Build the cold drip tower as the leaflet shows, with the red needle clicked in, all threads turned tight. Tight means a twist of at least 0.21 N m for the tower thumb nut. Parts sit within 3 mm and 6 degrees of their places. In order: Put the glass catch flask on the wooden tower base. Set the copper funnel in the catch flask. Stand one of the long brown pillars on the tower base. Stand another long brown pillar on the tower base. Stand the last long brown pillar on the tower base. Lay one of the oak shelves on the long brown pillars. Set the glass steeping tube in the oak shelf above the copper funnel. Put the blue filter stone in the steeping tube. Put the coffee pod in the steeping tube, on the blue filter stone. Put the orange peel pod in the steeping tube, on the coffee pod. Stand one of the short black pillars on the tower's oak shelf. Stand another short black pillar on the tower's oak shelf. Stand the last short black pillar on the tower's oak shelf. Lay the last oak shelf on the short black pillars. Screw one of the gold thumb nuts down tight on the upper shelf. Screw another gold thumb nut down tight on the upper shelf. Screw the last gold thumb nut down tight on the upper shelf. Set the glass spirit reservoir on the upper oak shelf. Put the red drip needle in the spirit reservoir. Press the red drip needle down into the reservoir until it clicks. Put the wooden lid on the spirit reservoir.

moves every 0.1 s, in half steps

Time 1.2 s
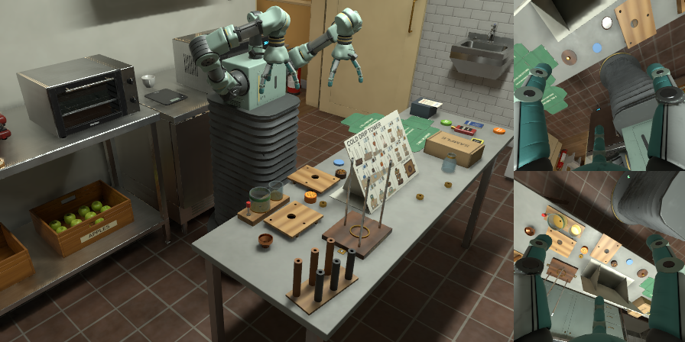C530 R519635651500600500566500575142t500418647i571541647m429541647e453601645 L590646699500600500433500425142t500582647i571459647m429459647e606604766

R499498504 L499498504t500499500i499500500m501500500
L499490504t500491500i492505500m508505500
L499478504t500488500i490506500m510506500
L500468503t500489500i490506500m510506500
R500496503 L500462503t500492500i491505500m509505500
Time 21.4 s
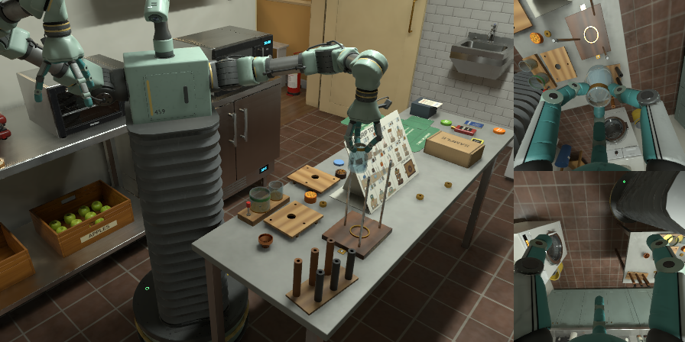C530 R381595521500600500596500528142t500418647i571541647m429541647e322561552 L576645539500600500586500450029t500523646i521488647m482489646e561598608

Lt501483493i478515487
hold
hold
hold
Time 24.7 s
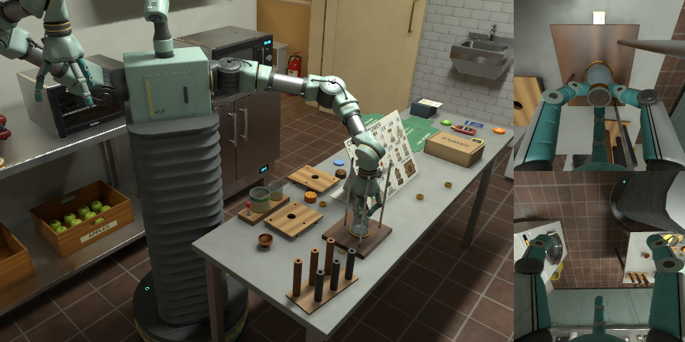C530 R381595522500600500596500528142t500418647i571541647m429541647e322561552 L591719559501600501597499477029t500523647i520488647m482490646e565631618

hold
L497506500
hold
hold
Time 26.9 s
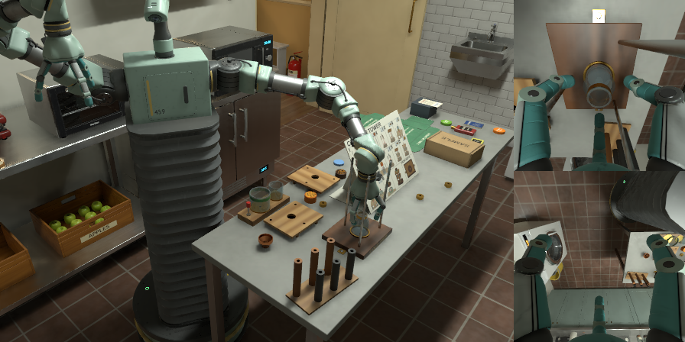C530 R381595522500600500596500528142t500418647i571541647m429541647e322561552 L591722559501600500597499477081t500548647i542476646m458476647e565631617

L497460503
L499428502
L496400502
L496378502
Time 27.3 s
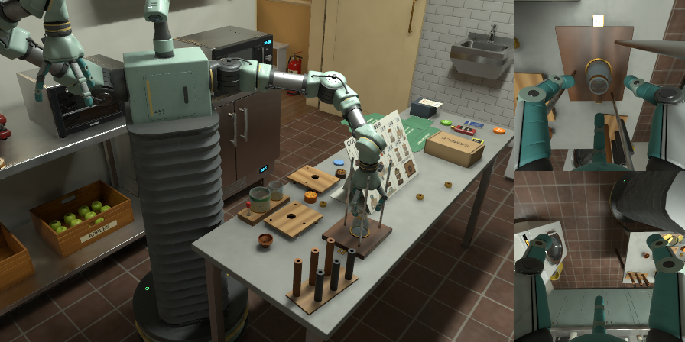C530 R381595522500600500596500528142t500418647i571541647m429541647e322561552 L591710559502600500597498477081t500548647i542476646m458476647e565627620

L496366502
L497360503
L496358502
L497358503
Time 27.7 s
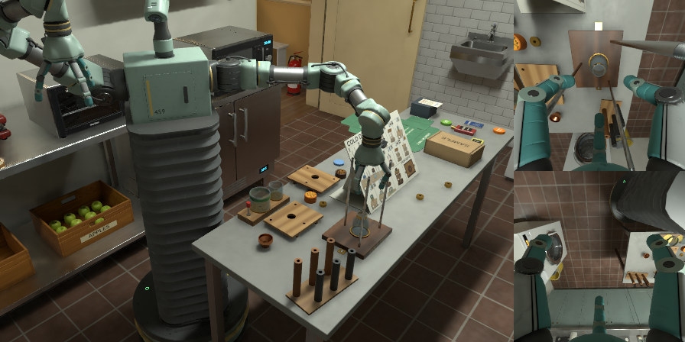C530 R381595522500600500596500528142t500418647i571541647m429541647e322561552 L591687559502600500597498477081t500548647i542476646m458476647e566619625

L496358502
L482368500
L456384496
L423416492
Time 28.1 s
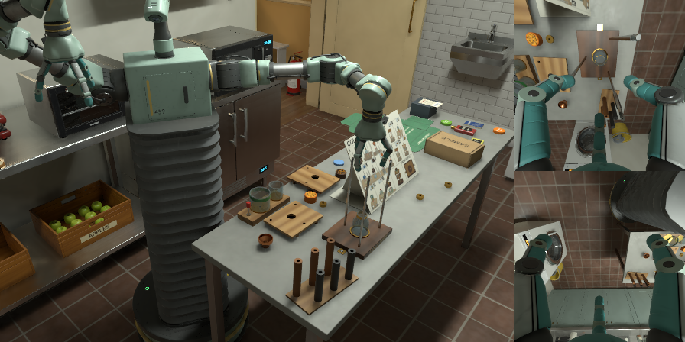C530 R381595522500600500596500528142t500418647i571541647m429541647e322561552 L587666559502600500597498477081t500549647i542476646m458476647e566613627

L393454487
L373490486e498490493
L367516486e499500486
L370536486
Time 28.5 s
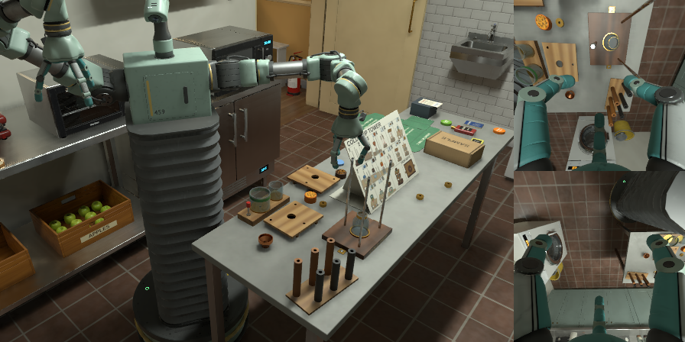C530 R381595522500600500596500528142t500418647i571541647m429541647e322561552 L567665556502600500597498477081t500549647i542476646m458476647e566611627

L375554486
L384572488
L394586489
L403594491
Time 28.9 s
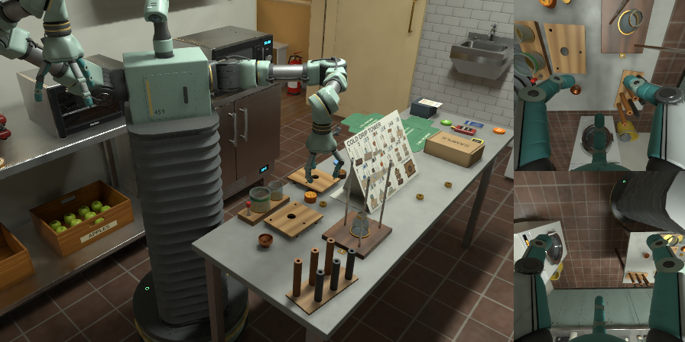C530 R381595522500600500596500528142t500418647i571541647m429541647e322561552 L548677553502600501597498477081t500549647i542476646m458476647e566614622

L407600489497498503500
L410602492
L410604492
L410602492e484546439
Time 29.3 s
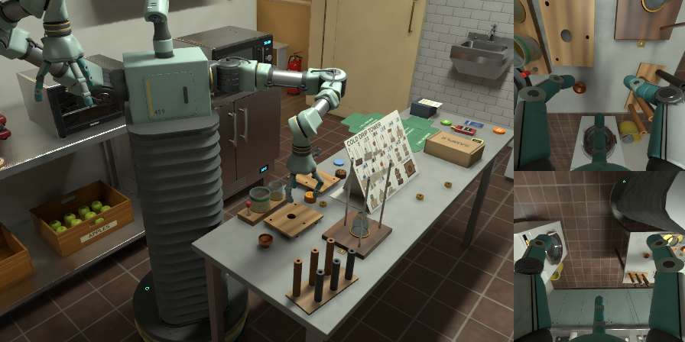C530 R381595522500600500596500528142t500418647i571541647m429541647e322561552 L533695551501600500598499478081t500549647i542476646m458476647e565622614

L410602492
L411602490
L411604490
L411604490
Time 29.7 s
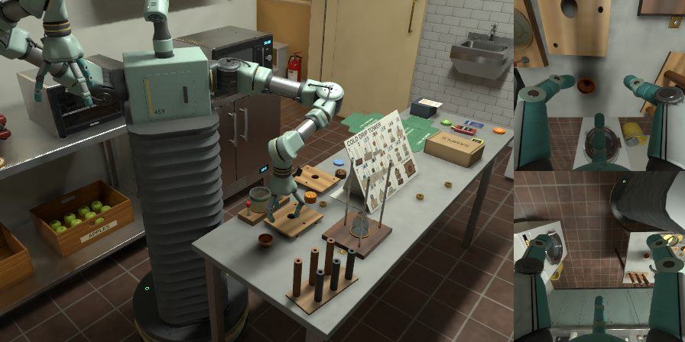C530 R381595522500600500596500528142t500418647i571541647m429541647e322561552 L518713549501600500598499478081t500549647i542476646m458476647e561631603

L414602493
L429596494499500502500
L450584497
L474560499
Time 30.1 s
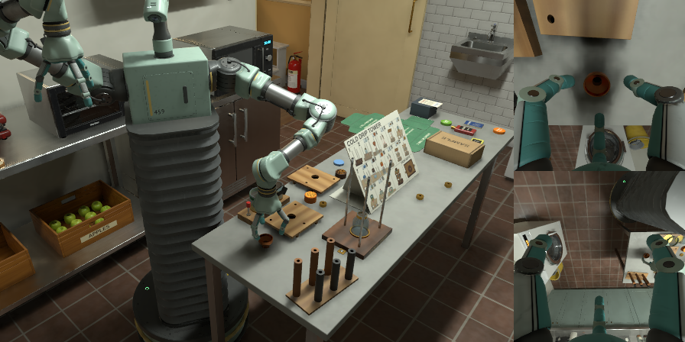C530 R381595522500600500596500528142t500418647i571541647m429541647e322561552 L507729547501600500598499478081t500549647i542476646m458476647e554643594

L489534501
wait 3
L499498502
hold
hold
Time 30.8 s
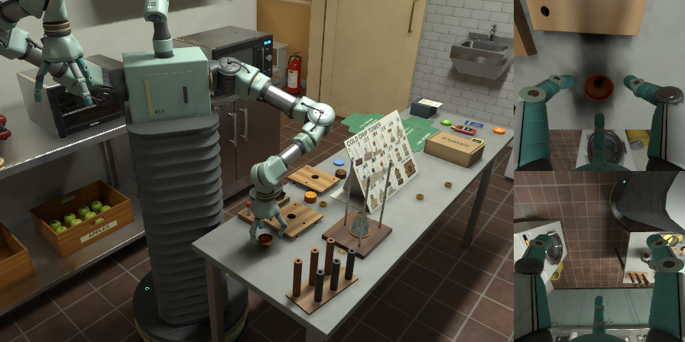C530 R381595522500600500596500528142t500418647i571541647m429541647e322561552 L507732547500600500598500478081t500549647i542476646m458476647e553646593

L500504503502502501500t500495500i495502500m504502500
L500512506
L500518506t500495500i496502500m504502500e495504493
L500520506t500495500i496503500m505503500e494508495
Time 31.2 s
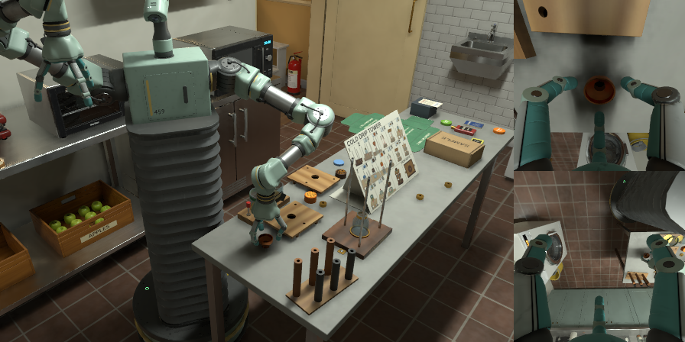C530 R381595522500600500596500528142t500418647i571541647m429541647e322561552 L507734548500600500597500477071t500543647i538478646m462478647e553647593

L500518503t500495500i496503500
L499514502t500495500i496503500m505503500
Lt500495500i496502500m505503500
L499502502t500495500i496502500m505503500
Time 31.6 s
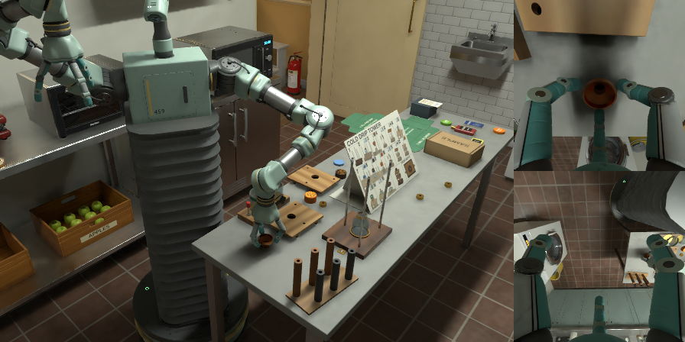C530 R381595522500600500596500528142t500418647i571541647m429541647e322560552 L507737548500600500597500477059t500537647i533481646m468481647e552648592

Lt500495500i496502500m505503500
Lt500495500i496502500m505503500
Lt500495500i496502500m505503500
Lt500495500i496502500m505503500
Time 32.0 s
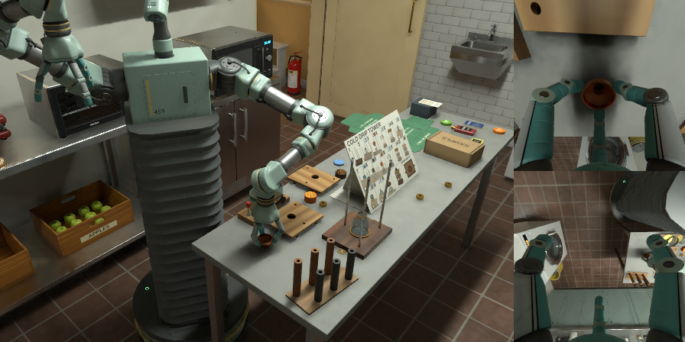C530 R381595522500600500596500528142t500418647i571541647m429541647e322560552 L507737548500600500597500477048t500531647i529483647m473484647e552648592

Lt500499500i499500500m501501499
Lt500495498i494504498m507504497
Lt500490496i487508495m514508494
L500494503t500486495i483510493m518510493
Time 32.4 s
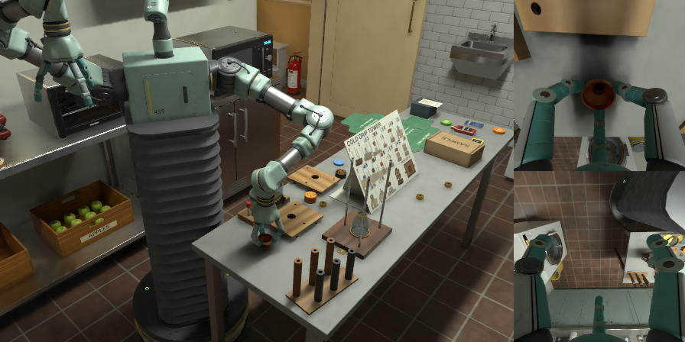C530 R381595522500600500596500528142t500418647i571541647m429541647e322560552 L507737548500600500597500477045t500530646i528484646m474485646e552648593

L500480503
L502464501
L500452500
L500450500
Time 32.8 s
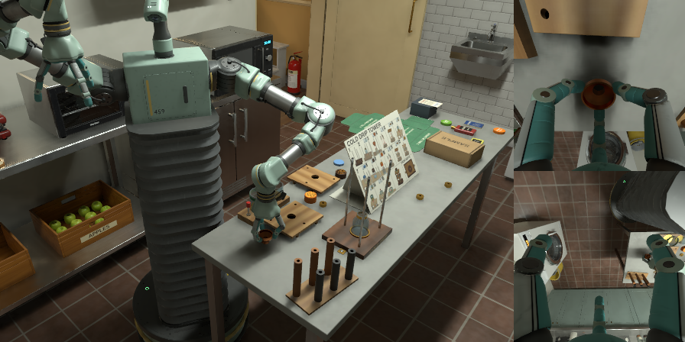C530 R381595522500600500596500528142t500418647i571541647m429541647e322560552 L507732548500600500597500477045t500529646i528484646m475485646e553646593

L499462502
hold
hold
hold
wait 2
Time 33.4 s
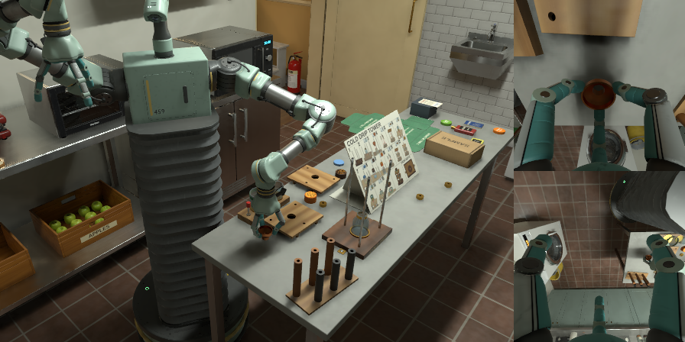C530 R381595522500600500596500528142t500418647i571541647m429541647e322560552 L507728548500600500597500477045t500529646i528484646m475485646e554643593

hold
L500498503
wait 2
L515480505
L532462506
L556434508
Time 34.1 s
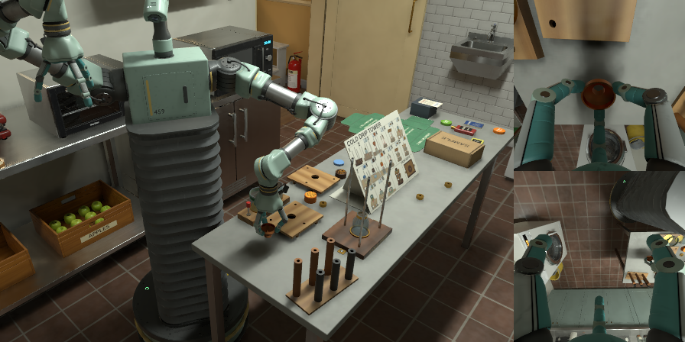C530 R381595522500600500596500528142t500418647i571541647m429541647e322560552 L510725548500600500597500478045t500529646i528484646m475485646e555642595

L572416511i483508494
L583404513
L589398513
L589396513
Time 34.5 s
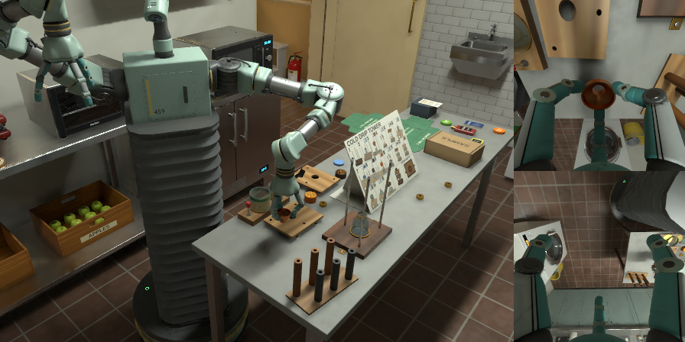C530 R381595522500600500596500528142t500418647i571541647m429541647e322560552 L524709550500600500597500478045t500529646i528484646m474485646e561632605

L589396513
L589396513e520438557
L589396513e516444553
L589394513501500498500
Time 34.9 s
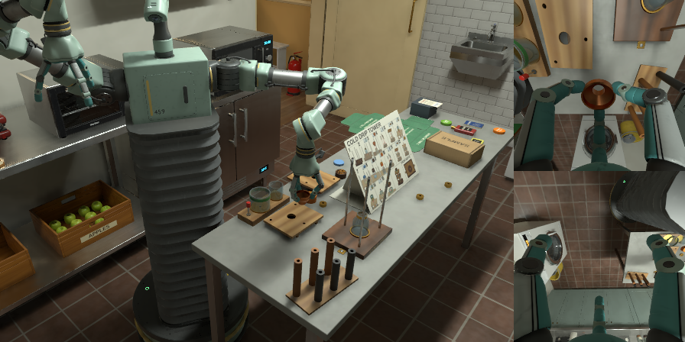C530 R381595522500600500596500528142t500418647i571541647m429541647e322561552 L539692552500600500597500477045t500529646i528484646m474485646e565622615

L589394513
L589394513
L589396513
L590396514
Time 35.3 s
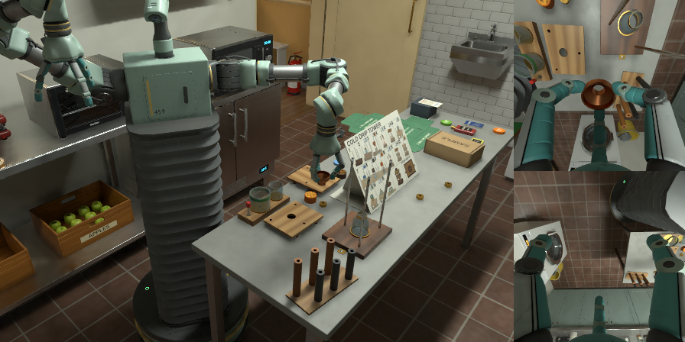C530 R381595522500600500596500528142t500418647i571541647m429541647e322561552 L555675554500600500597500477045t500529646i528484646m474485646e566615623

L590398514
L596404514
L602418516
L612446517
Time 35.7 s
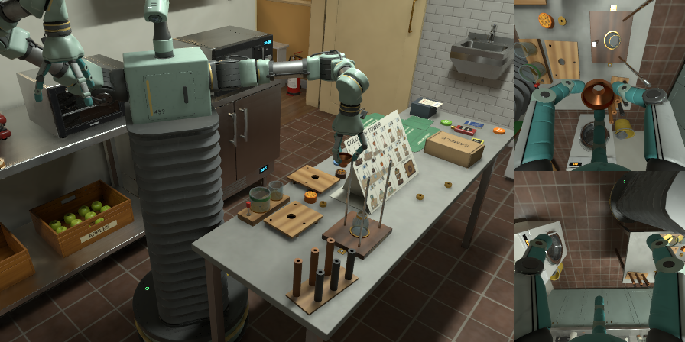C530 R381595522500600500596500528142t500418647i571541647m429541647e322561552 L571660556500600500597500478045t500529646i528484646m474485646e566610626

L616480518
L608528516
L589570513
L558604510
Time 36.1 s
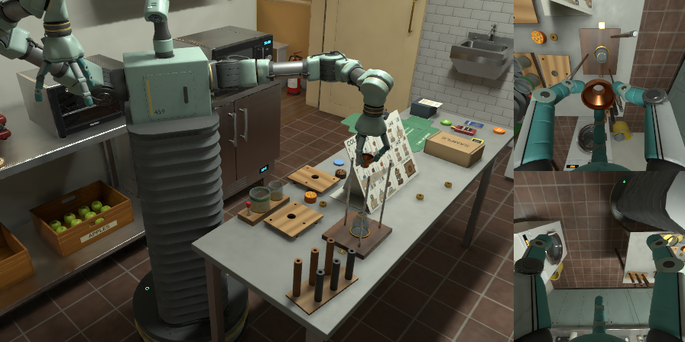C530 R381595522500600500596500528142t500418647i571541647m429541647e322561552 L589666559499600501597501477045t500529646i528484646m474485646e566610625

L529620506
L507630504
L497632503e503540487
L496630502
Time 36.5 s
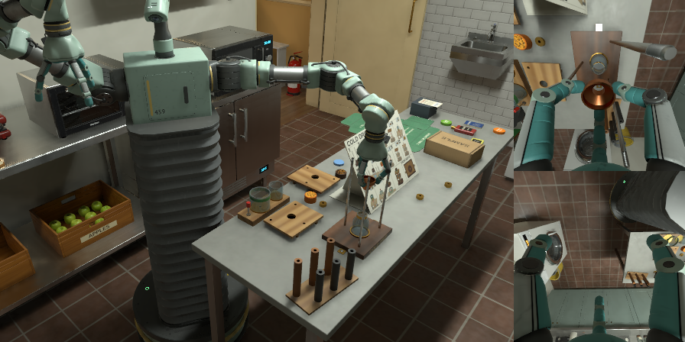C530 R381595522500600500596500528142t500418647i571541647m429541647e322561552 L591688559500600501597500477045t500529646i528484646m474485646e566618624

L496624502
L497608503
L496584502
L496550502
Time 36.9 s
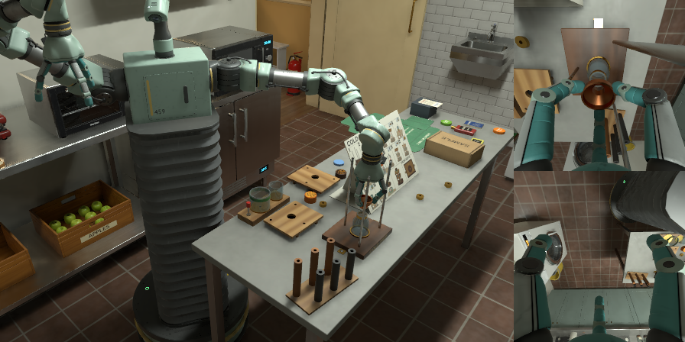C530 R381595522500600500596500528142t500418647i571541647m429541647e322561552 L591706559500600501597500477045t500529646i528484646m474485646e566624621

L496522502
Lm517508493
hold
hold
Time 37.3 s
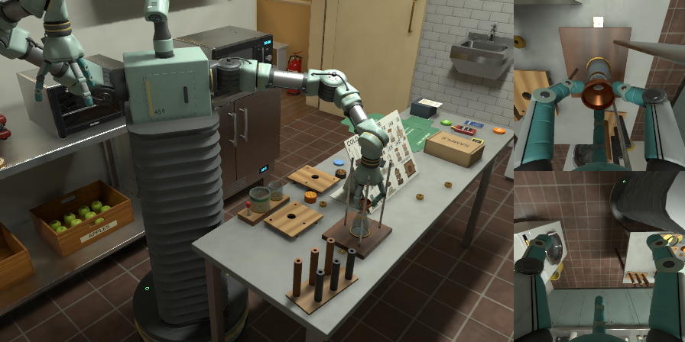C530 R381595522500600500596500528142t500418647i571541647m429541647e322561552 L591708559500600501597500477045t500529646i528484646m474485646e566626621

L499496502
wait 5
L496496502
L494494500
hold
L496494502
